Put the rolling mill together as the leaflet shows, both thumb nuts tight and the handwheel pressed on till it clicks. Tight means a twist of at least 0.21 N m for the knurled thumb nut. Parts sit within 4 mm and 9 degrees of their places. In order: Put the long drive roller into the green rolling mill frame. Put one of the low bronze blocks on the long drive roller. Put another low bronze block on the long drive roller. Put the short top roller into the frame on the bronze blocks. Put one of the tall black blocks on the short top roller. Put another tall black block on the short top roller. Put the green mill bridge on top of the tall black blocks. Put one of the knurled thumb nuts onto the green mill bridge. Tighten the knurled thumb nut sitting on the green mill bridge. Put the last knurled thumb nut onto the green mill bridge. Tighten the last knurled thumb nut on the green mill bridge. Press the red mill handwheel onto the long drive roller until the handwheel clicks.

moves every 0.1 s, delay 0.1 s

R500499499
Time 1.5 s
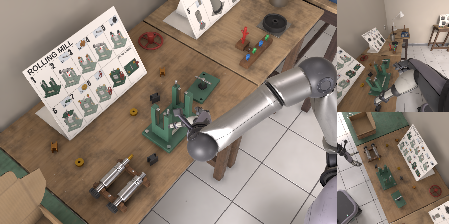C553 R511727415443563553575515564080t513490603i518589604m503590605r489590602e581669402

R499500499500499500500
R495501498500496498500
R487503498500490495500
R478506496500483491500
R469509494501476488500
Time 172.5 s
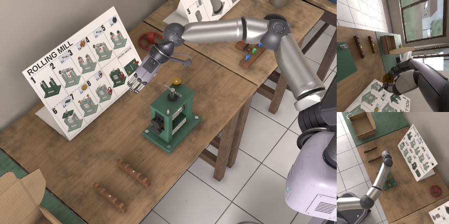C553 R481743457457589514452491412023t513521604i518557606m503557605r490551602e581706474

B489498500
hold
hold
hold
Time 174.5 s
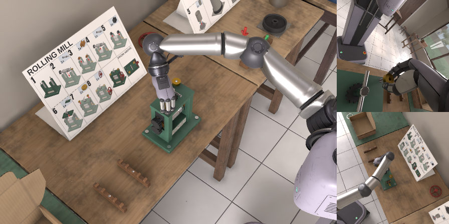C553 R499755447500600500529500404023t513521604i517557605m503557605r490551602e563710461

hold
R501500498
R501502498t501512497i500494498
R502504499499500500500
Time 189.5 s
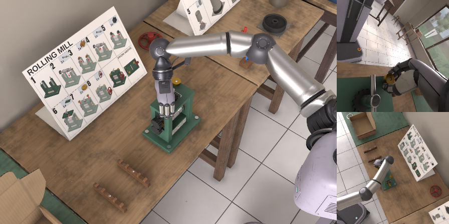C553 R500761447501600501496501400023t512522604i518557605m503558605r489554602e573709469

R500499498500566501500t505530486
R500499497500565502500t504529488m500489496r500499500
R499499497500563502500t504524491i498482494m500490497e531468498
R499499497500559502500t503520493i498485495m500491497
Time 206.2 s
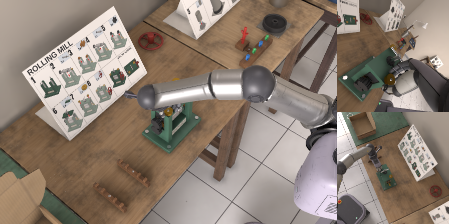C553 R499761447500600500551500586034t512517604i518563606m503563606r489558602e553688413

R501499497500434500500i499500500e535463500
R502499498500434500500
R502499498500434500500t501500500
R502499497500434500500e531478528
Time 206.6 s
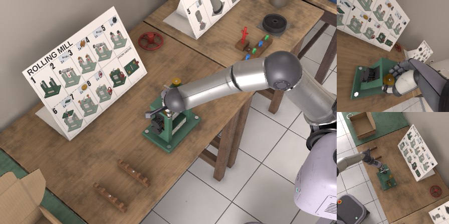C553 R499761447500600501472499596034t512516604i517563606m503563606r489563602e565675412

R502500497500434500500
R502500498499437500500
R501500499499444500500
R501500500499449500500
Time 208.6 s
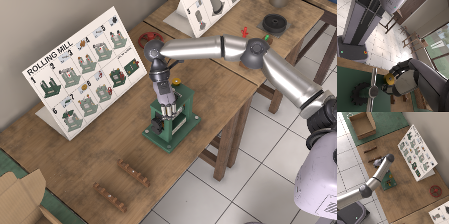C553 R500761448500600500529500404034t513516604i517563606m503563606r489563602e563712462

Rt500501500i500498500m500498500r500499500
R500499499500502500500t500505500i500494500m500494500r500495500
R501499499500505500500i500494500
R501499499500512500500t500505500i500495500m500495500r500495500
R501499499501522500500i500496499m500498499r500494500
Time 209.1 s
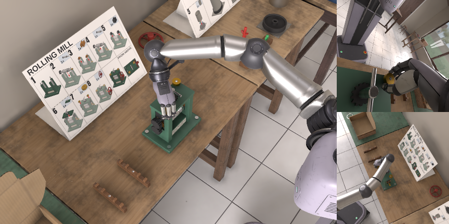C553 R500761447500600500527500404026t513520604i517559606m503558606r489559602e563712462

R501499500501539501500t501515496i500490497m500495498r500494500e534495525
R501499499501554501500t503526490i499483494m500492496
R501499499500564501500t504526490m500491497
R501498498499566501500t504524491i499482494m501490497r500498500
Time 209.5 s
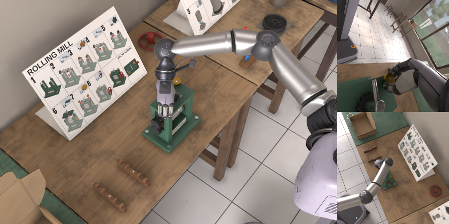C553 R500762447500600502486502401023t512522604i518558605m503557605r489553602e573710470

R500498498499565501500t503522492
R500498497499562501500t503519493i500484495m501491497e531468499
R500499496500558501500t502517495i500486497m500492498
R500499496500554501500t502514496i500488497m500494498e498433459
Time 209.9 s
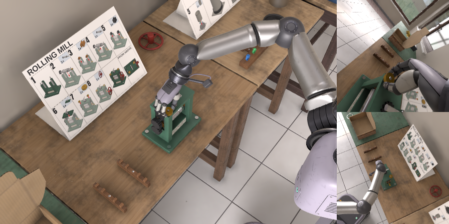C553 R500762447501600501419502441022t513523604i517558605m503557605r489551602e588702474

R500499497500552501500t502513497i499490498e482420430
R500499499501551501500t503511497i499493498m501496498
R500498500501549501500t504509498i499494499m501497499e465443397
R500498500501550501500t504507499i500495499
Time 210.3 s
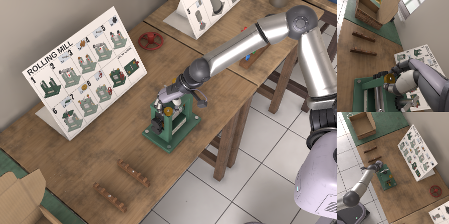C553 R500762446501600500400501510023t511521604i518557606m503557605r489551602e582672444

R500498500501556501500t505510498i500493498m500495499
R499498500501562500500t504512497i499491497
R499499499501566500500e470514438
R499499499501568501500i499491498e472520463
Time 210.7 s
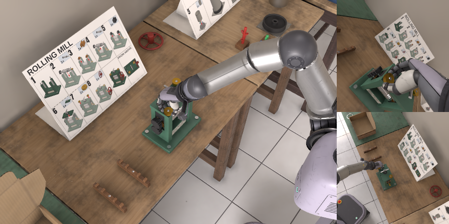C553 R500761447500600500423500564023t513521604i518557605m503557606r489551602e573669419

R499499499501568501500t502514496e471524483
R499499499501568500500e469528500
R499499500500568500500
R500499500500568500500t503513497i500492498e466538511
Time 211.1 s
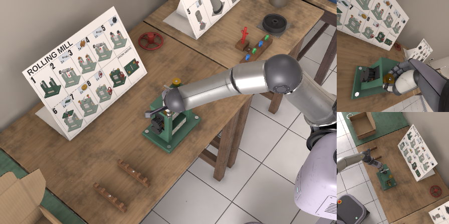C553 R499762447499600500495500600023t512521604i517557606m503556606r489551602e563676410

R500499500500568500500t504512497i500493498
R501499499500565499500t504511498i500495499
R502499498500559499500t504508498i499497499m500496498
R502499498500547499500m500494498
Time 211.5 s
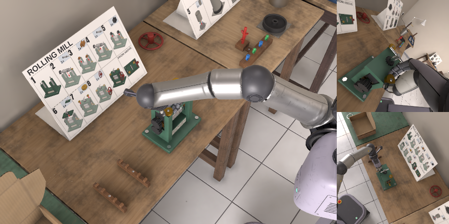C553 R499761448500600501577500564023t512521604i518555605m503559606r489551602e550694416

R502499497500529500500t502508498i499496499
Rt502510498i499495499m500492498
Rt501515496i499493498m500491497r500499499
Rt500514496i499494498r500498499
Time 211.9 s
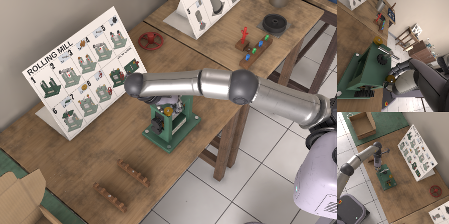C553 R499761449500600501594500534020t515523604i518554605m503558606r489551603e547700420

Rt499511497i499496499m500494498
Rt499507498i500498499m500496498r500499500
Rt500502500i500499500m500499500r501500500
Rt500499500i500501500m500501500r500501500
Rt500498500i499502500m500502500r500503500
Rt500497500i499503500m500503500r500504500
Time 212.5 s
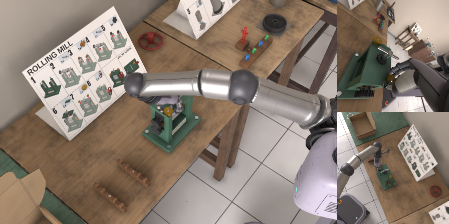C553 R499761448500600501594500534022t516522604i518555605m503560606r489552602e547700420

Rt499495500i500506500m500505500r500508500
Rt497494500i500506500m500503500r500510500
Ri500506499m500501499
Rt498498500i500502500
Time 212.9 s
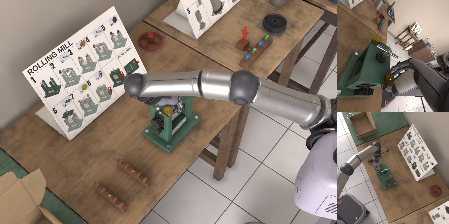C553 R499761448500600501594500534033t515517604i518562605m503564606r489561602e547700420

hold
R501499499500498500500
R501499498500490500500t499500500
R501499498500480500500
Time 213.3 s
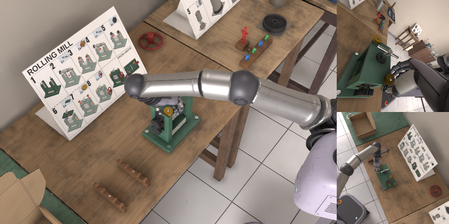C553 R499762448500600501593500535035t513516604i518563605m503563605r489564602e547700420

R501499498500468500500
R501499499500459500500
R501498499500454500500e519467488
R500498499500454500500
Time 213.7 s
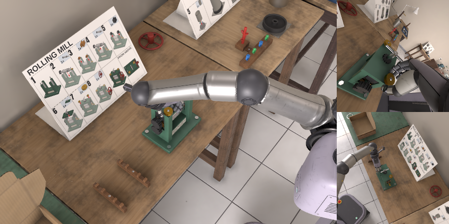C553 R499762447500600500572500569035t513516604i518563605m503563605r489564602e550693415

R500498498500458500500e520472497
R500499498500466500500
R500499498500479500500
hold
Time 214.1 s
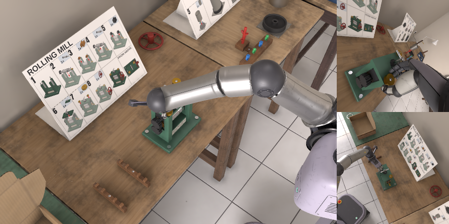C553 R499761447500600500531500595035t513516604i518563605m503563605r489564602e557683413

hold
hold
Rt500505500i500494500m500494500r500494500
Rt500510500i500490500m500491500r500491500
Rt501512498i499493499m500497499r500494500
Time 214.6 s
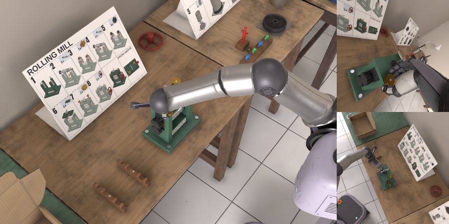C553 R499761447500600500527500596033t513516604i518562605m503562605r489562602e559681412

Rt500502500i500499500m501500500r500496500
Rt501512497i499492498m501495499r500495500
Rt503526490i499483494m501489497r500496500
Rt505537481i499476490m500486494
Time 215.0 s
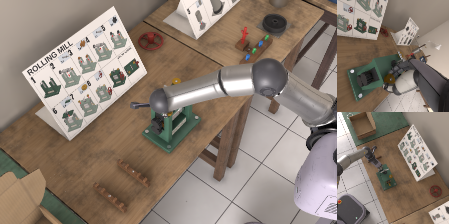C553 R499761447500600500527500596023t513522604i518557605m504559606r489553602e559681412

Rm500487495
R501499500501505500500t505537482i500476491m501486495r500498500
R502499500500518500500t505536482
R502499501500531501500r500499500
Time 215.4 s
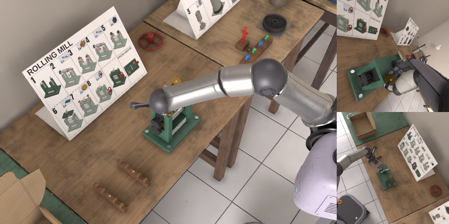C553 R499761447500600501530499595021t512523604i519555605m503558605r489551602e557683412

R502499500500539501500
R503499500500543500500t508536481i496480491m500485494
R504499498500546500500t510535482i495481492e482530517
R505499496500544500500t510534484i495484493e485528519
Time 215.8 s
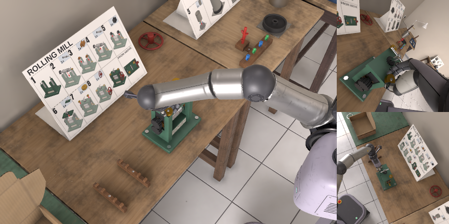C553 R498761448499600501570500571019t508524603i522551605m505559606r489551602e551692415

R505499495500530500500
hold
Rt512533484
R505499493499502499500t512532485i498484493m499485494
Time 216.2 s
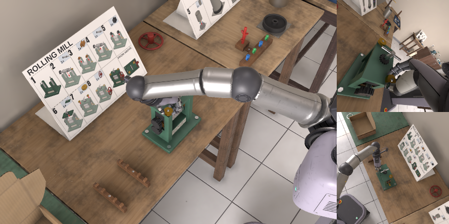C553 R499761448499600501589500545019t509524604i519553605m505559606r489551602e549696419

hold
hold
hold
R504499494t507523492i498489496m500490497
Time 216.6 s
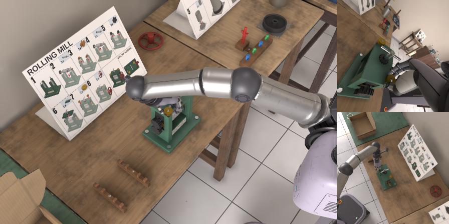C553 R499761448500600501590500545019t511523604i520552605m504559605r489551602e549696419

R503499495t502506499i499497499m500498499
Rt500499500i500501500m500501500r500501500
Rt500498500i500502500m500502500r500503500
Rt500497500i500503500m500503500r500504500
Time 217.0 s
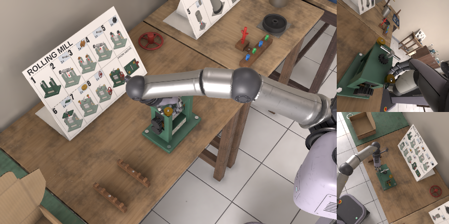C553 R499761448500600501590500544025t511520604i520556605m504560606r489552602e548697419

Rt500495500i499504500m500505500r500508500
Rt500493500i499506500r500510500
Rt501496500i498507500m500501500
Rt501499500i498504500
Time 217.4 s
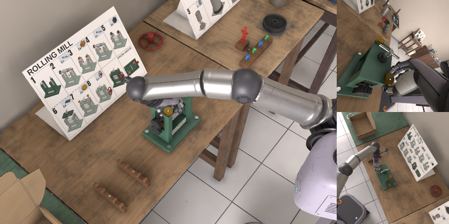C553 R499762447500600500590500544035t511515604i520561605m504565606r489561602e548697419

R501499499500498501500i498501500
R501498499500489501500
R501498499500477500500
R501498499500462500500
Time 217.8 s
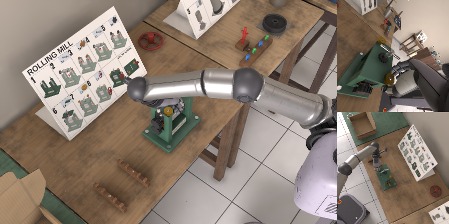C553 R499761447500600500586500550036t512515604i517563605m504564606r489563602e549696419

R500498499500450500500
R500498499500442500500e526462486
R500499498501441500500
R500499498500445500500
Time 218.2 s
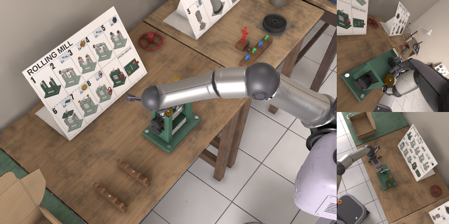C553 R499761447500600500542500591036t512515604i517563605m504564606r489563602e555685413

R500499497500454500500
R500499498500471500500
R500499498500486500500
hold
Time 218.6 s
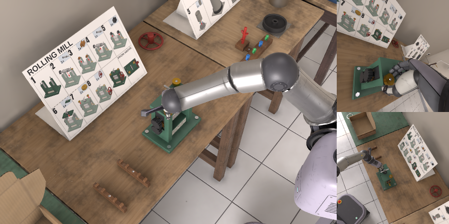C553 R499761447500600500492500600036t512515604i517563605m504564606r489563602e564676412

hold
hold
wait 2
Rt501508500i500492500m500491500r500491500
Rt501504500i500498500m500498500r500494500
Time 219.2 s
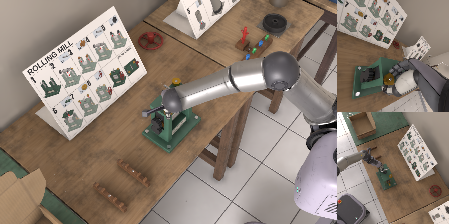C553 R499761447500600500490500600035t512515604i517563605m504563606r489563602e564675412

Rt502517496i500491498m500495498r500494500
Rt500504500i500494500m500499499r500494500
Rt500498500i500498500
Rt501513497i500493498m500495499r500499500
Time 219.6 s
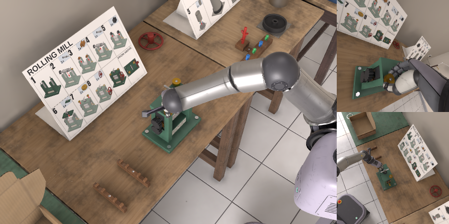C553 R499761447500600500490500600024t513521604i517558606m504559605r489554603e564676412

Rt503529488i500485494m500491497
Rt505538481i499479492m500489496
R501499500500508500500m500489496e497503502
R501499501500522501500t504536481i499478491m501486495r500498500
R502500501500535501500i500477491
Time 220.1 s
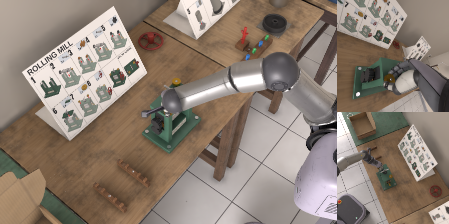C553 R499761447500600500492500600021t513524604i517557605m503559605r489554603e564676412

R503500501500541500500
R505500500500545500500i499480492e479525505
R506499499500548500500t511536481e478527510
R507499498500541499500
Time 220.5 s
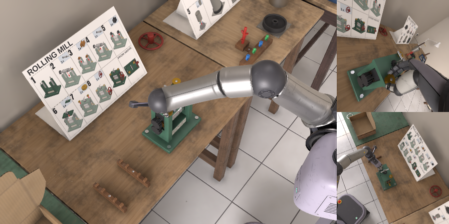C553 R498761447499600500537500593020t505524603i520554605m504560606r489552603e557683412

R507499498499526499500t517536481m500483493
Rt520536481
Rt522536481
R507499496
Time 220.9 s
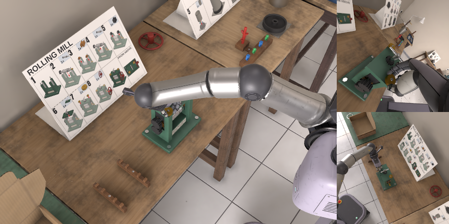C553 R498761448499600500567500574018t501525602i521552604m505560605r489552603e553689415

Rt523537480
Rt513521494i498491497m499491498
R506499497t491500499i501500500m500499500
Rt484488503i501505501m501503501r500502500
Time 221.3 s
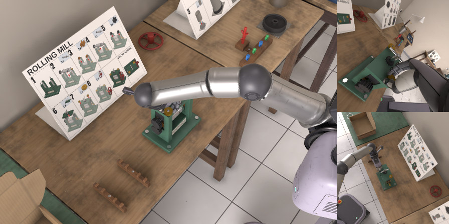C553 R498762448499600500567500574006t523534601i520549603m505558605r489552603e553689415

Rt485488501i501507501m501505500r500503500
Rt487493500i500506501m500505500r500505500
Rt490493498i500507500m500507499r500510500
Rt497494500i498508501m499503500
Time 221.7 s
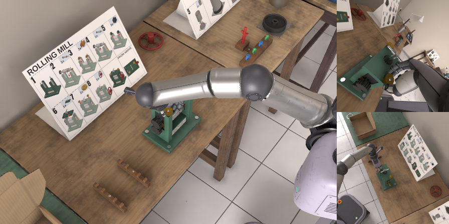C553 R500761447500600500568500573027t509519604i521557605m505562605r489555603e553689415

Rt503496501i497507501m499499500
Rt506499501i497502500m498497500
Rt506501501i498499500m499498500
R501493499t503497500i499503500m499504500r500505500
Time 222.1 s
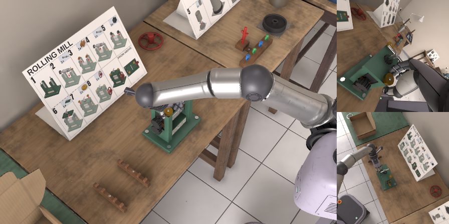C553 R500761447500600500568500573037t509514604i518564605m504564605r489563603e553689415

R501484499t502497500
R501470499501499500500t501497500
R501458499502497500500
R504455508505492501500i500501500
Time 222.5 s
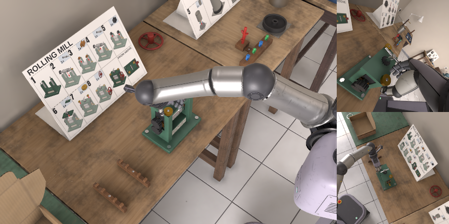C553 R500757447500600500568500573042t512512604i518567605m503567605r489568603e554687414

R508462524510485501500
R513476542513480502500
R517489554514478503500e523477504
R519499561513479504500
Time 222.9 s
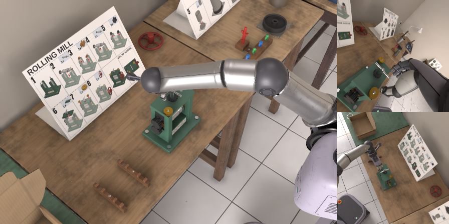C553 R501743455497599510556494583044t512511605i518568605m503568605r489568603e560680412

R519505563512480504500
R519507564512480505500
R518509563511480506500
R519511561511480507500e503498510
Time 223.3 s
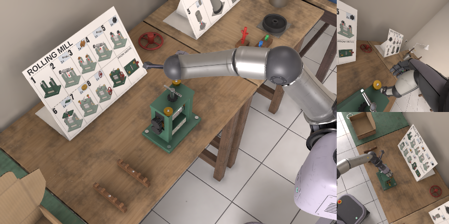C553 R508744481486596524531481593044t512511605i518568605m503568605r489568603e567673417

R518512560511480507500
R516514551509482507500
R512515537507486506500
R508512520504491504500
